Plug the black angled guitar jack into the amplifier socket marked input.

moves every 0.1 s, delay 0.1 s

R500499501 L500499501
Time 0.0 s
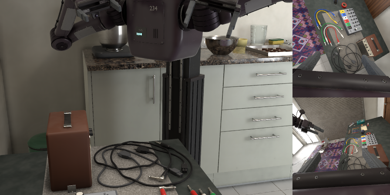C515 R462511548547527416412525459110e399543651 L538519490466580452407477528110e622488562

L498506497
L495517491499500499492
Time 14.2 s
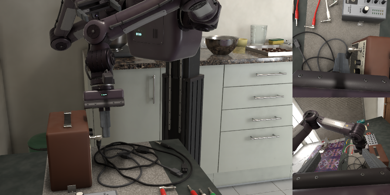C515 R461510548547527416412525459110e399543651 L469591474507593465402500479000e529492499

L503498489
L502498494
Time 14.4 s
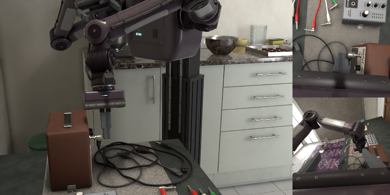C515 R461510548547527416412525459110e399543651 L470591471508593465402500479000e530493499

hold
hold
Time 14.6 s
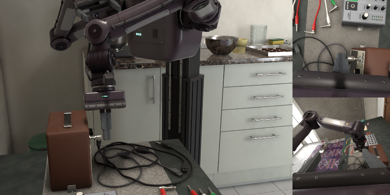C515 R461511548547527416412525459110e399543651 L470590469508593465402500479000e531493499

hold
L500499500
L499499500
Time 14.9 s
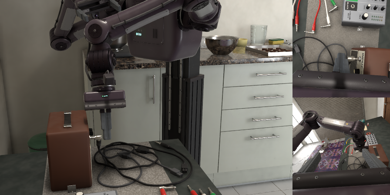C515 R461510548547527416412525459110e399543651 L470590469508593465402500479000e531493499

L497500500
L496500500
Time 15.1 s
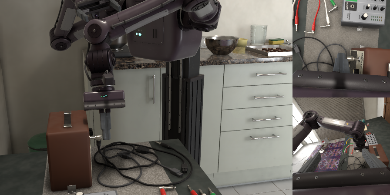C515 R461510548547527416412525459110e399543651 L469590469508593465402500479000e530493499

L495499500
L495499500
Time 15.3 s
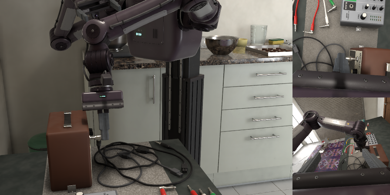C515 R461510548547527416412525459110e399543651 L468590468508593465402500479000e529493499

L494499499
L493499499
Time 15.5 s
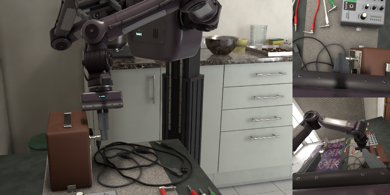C515 R462510548547527416412525459110e399543651 L468590468508593465402501479000e528493500

L491499498
L490499498
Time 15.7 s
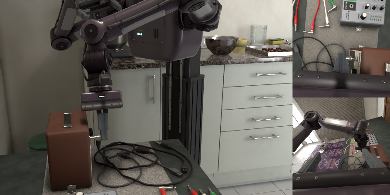C515 R462510548547527416412525459110e399543651 L468590468509593465402501479000e527493500

L490499498
L488499498
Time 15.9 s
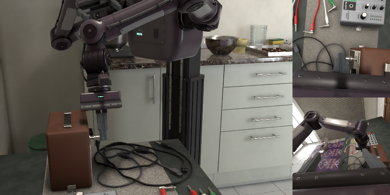C515 R462510548547527416412525459110e399543651 L468590468510593466402502479000e526494500

L487499498
L488499498
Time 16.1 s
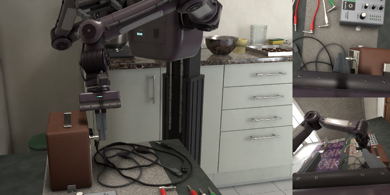C515 R462510548547527416412525459110e399543651 L466590468509593465402502479000e526494500

R500500501
L493499499
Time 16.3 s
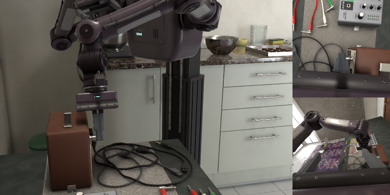C515 R461511548547527416412525459110e399543651 L465590468509593465402502479000e524494501

hold
L492499499
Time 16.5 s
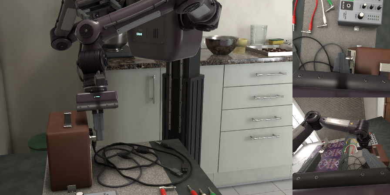C515 R462510548547527416412525459110e399543651 L465590468509593465402502479000e524494501

hold
hold
L502499501e506495499
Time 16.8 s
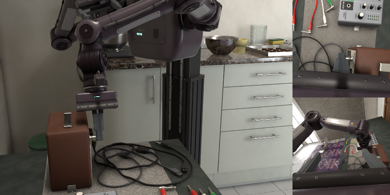C515 R462510548547527416412525459110e399543651 L465590468510593465402502478000e524494501

L512497504499500502517
L524491509
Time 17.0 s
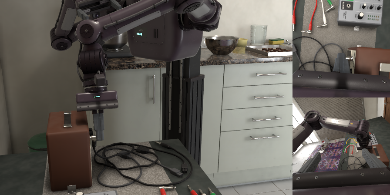C515 R462511548547527416412525459110e399543651 L465590468508593465402501479000e525493501

L530482514500500501535
R504498502 L530474518
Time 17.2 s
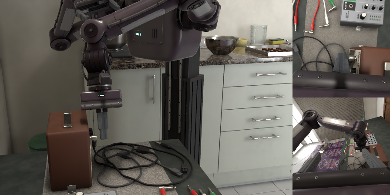C515 R461511548547527416412525459110e399543651 L469589469508593465402501479003e530491499

L526470518500500500535
L519473516e517481505
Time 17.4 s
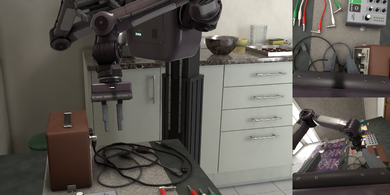C515 R462510548547527416412525459110e399543651 L476584473507593465402499479032e538488499

L512479513500500500524e509479508
L508485509e505486506
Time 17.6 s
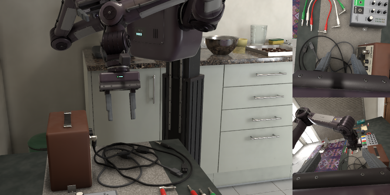C515 R462510548547527416412525459110e399543651 L481577477507593464402499479053e543484500

L506490506
L505495503
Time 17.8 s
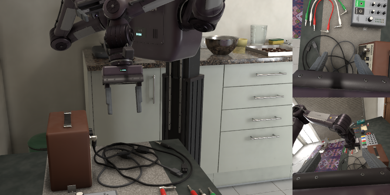C515 R461510548547527416412525459110e399543651 L482574479507593464402499479070e545480501

hold
L501499501
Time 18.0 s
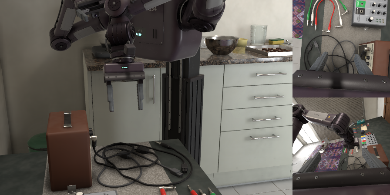C515 R461510548547527416412525459110e399543651 L483573479507593464402499479070e546480501

R501500501
hold
